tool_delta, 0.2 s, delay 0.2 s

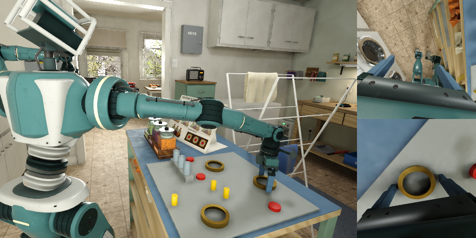R 370 445 744, 0 100 0, -16 0 -99, 110. L -566 182 1074, 0 100 0, 97 0 -25, 110. Base. Camera 469, 1 25 97, 100 -3 0

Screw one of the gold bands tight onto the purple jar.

R500500500500500500447
